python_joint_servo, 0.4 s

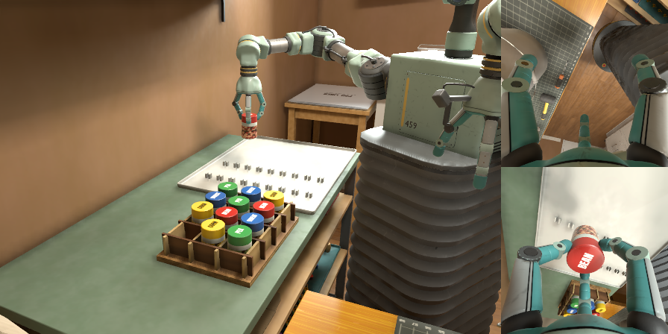R joints 60 111 -63 103 -113 105 25, 226 -631 196, 0 -1 -100, -43 90 0, 48, tips 0 -30 146, 28 16 146, -30 18 146. L joints 109 58 -70 133 -109 138 -60, 303 255 328, 0 0 -100, 0 -100 0, 142, tips 0 82 147, 71 -41 147, -71 -41 147. Torso joints 356. Base. Camera 1000 619 594, -49 -79 -37, -85 53 0
right.servo_j([1.048, 1.946, -1.103, 1.789, -1.977, 1.825, 0.434])
right.gripper.move(0.048)
right.move_thumb(0.000, -0.030, 0.146)
right.move_index(0.028, 0.016, 0.146)
right.move_middle(-0.030, 0.018, 0.146)
left.servo_j([1.910, 1.005, -1.218, 2.320, -1.896, 2.412, -1.045])
left.gripper.move(0.142)
left.move_thumb(0.000, 0.082, 0.147)
left.move_index(0.071, -0.041, 0.147)
left.move_middle(-0.071, -0.041, 0.147)
torso.move(0.356)
base.move(0.000, 0.000, 0.000)

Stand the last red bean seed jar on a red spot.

right.servo_j([1.047, 1.634, -0.901, 1.898, -2.208, 2.097, 0.698])
right.gripper.move(0.034)
right.move_thumb(0.000, 0.002, 0.129)
right.move_index(-0.013, -0.006, 0.119)
right.move_middle(0.012, -0.007, 0.119)
left.servo_j([1.908, 1.007, -1.217, 2.322, -1.895, 2.411, -1.043])
